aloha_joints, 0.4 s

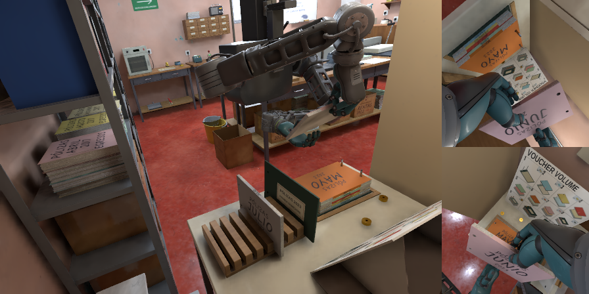R joints 101 39 -82 80 104 -107 51, 523 -186 327, -67 14 -73, 74 -2 -68, 4, tips 16 37 124, 25 56 125, 5 56 125, -10 43 55. L joints 46 -4 -90 100 -46 -93 -102, 443 -169 233, 77 -12 63, -63 6 78, 31, tips 15 -23 124, 21 -70 125, 4 -68 125, -13 -69 122. Torso joints 303. Base. Camera 918 -785 569, -78 43 -45, 54 83 -12
[0.803, -0.074, -1.579, 1.753, -0.796, -1.626, -1.777, 0.32, 0.015, -0.023, 0.124, 0.021, -0.070, 0.125, 0.004, -0.068, 0.125, -0.013, -0.069, 0.122, 1.770, 0.680, -1.424, 1.389, 1.817, -1.864, 0.885, 0.04, 0.016, 0.037, 0.124, 0.025, 0.056, 0.125, 0.005, 0.056, 0.125, -0.010, 0.043, 0.055, 0.303, 0.000, 0.000, 0.000]

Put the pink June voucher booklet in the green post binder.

[0.807, -0.073, -1.576, 1.751, -0.795, -1.619, -1.774, 0.17, 0.015, -0.029, 0.125, 0.021, -0.060, 0.126, 0.004, -0.060, 0.125, -0.013, -0.060, 0.122, 1.770, 0.678, -1.424, 1.385, 1.819, -1.866, 0.884, 0.00, 0.016, 0.065, 0.111, 0.021, 0.042, 0.119, 0.005, 0.043, 0.119, -0.010, 0.043, 0.055, 0.303, 0.000, 0.000, 0.000]
